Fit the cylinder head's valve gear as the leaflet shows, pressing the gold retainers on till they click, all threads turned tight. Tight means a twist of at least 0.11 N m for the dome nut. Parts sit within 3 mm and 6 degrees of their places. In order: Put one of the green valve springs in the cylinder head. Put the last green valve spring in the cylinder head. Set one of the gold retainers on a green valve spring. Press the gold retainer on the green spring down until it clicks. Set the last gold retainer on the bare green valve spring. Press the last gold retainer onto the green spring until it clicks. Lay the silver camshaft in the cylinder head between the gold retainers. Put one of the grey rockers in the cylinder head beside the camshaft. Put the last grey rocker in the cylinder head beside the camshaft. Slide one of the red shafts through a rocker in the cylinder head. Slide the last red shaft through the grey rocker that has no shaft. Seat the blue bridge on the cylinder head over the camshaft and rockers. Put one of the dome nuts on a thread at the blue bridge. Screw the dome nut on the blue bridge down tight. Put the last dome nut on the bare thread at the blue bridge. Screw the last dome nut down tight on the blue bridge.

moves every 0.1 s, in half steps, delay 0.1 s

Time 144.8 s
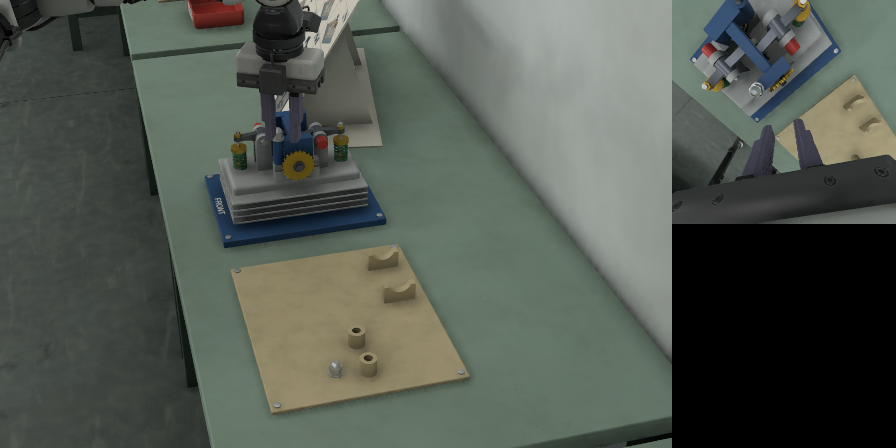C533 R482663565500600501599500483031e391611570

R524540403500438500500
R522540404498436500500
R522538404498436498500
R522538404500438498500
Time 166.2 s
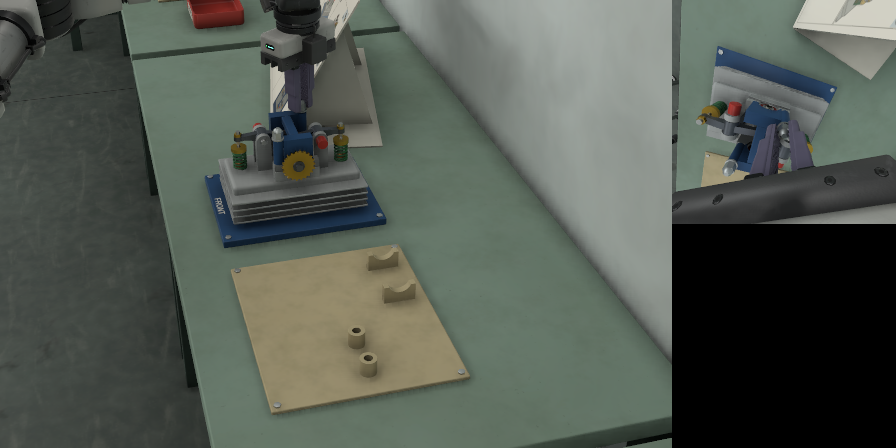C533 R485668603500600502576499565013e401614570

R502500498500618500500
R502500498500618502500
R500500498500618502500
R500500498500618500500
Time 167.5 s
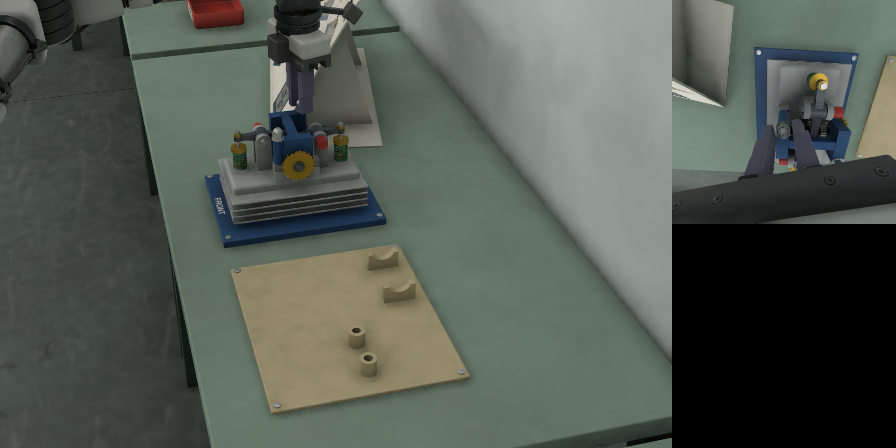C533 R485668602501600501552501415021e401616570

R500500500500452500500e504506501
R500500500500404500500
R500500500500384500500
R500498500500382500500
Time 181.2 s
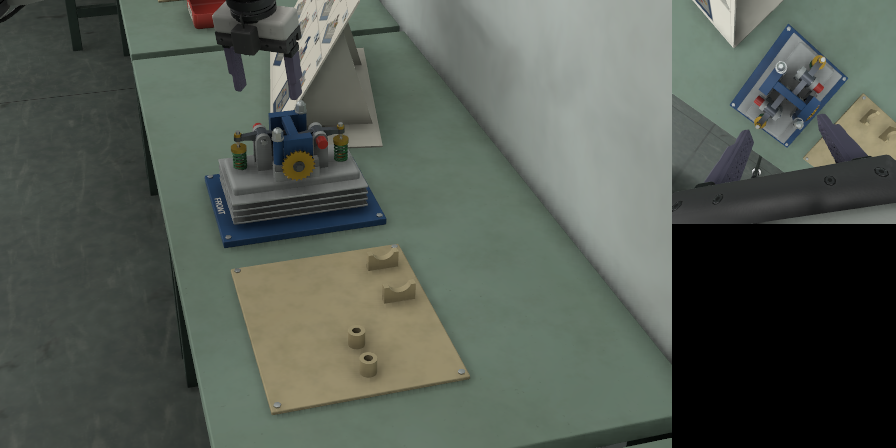C533 R472651582512598516592495461094e376607567

R450462425514500488516
R461470441511500490500
R472478460505500493500
R485490480502500498500
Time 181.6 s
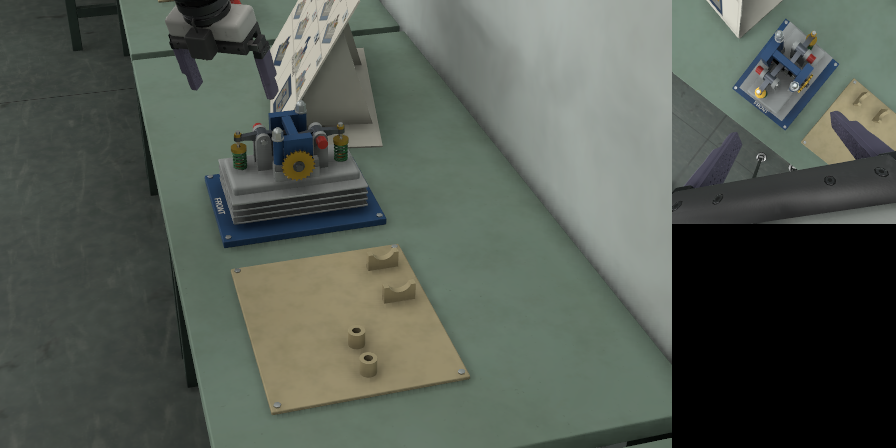C533 R464645569518595524592492460110e365604564

R495498493
R500500498500500500500
hold
hold
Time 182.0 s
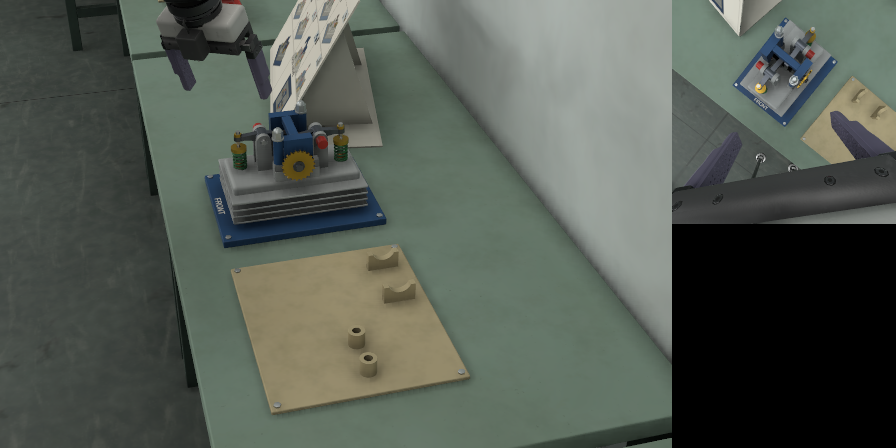C533 R462644568519595525592492461110e363604563

hold
hold
hold
hold
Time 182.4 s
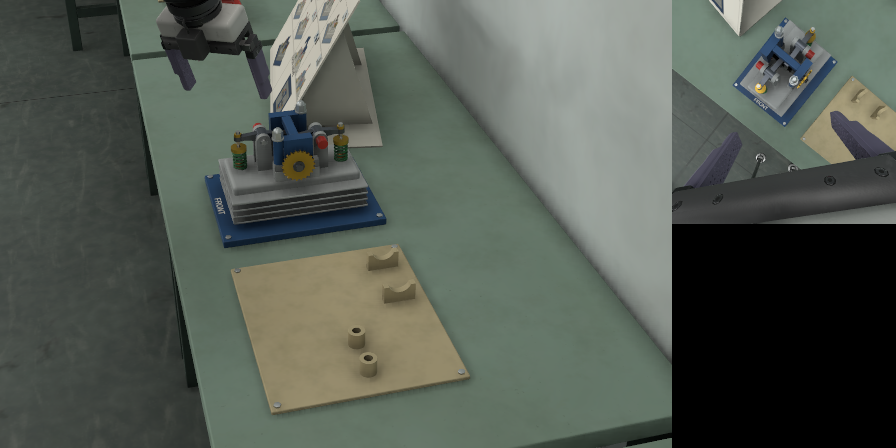C533 R462644568519595525592492461110e363604563

hold
hold
hold
hold
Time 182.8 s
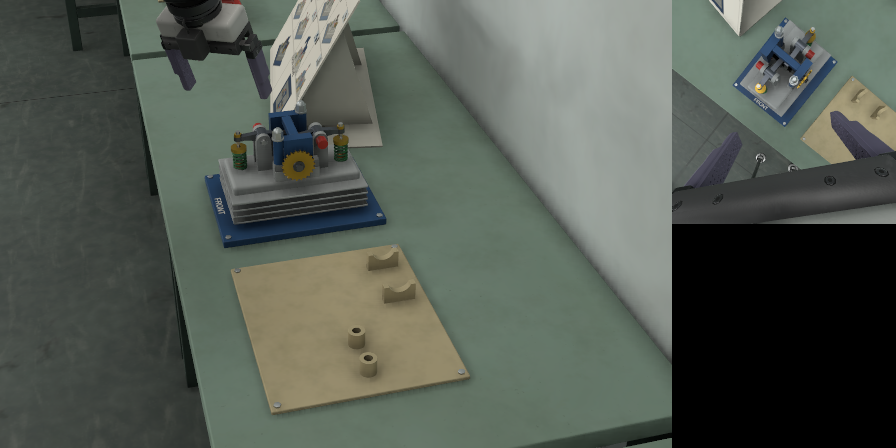C533 R462644568519595525592492461110e363604563

done
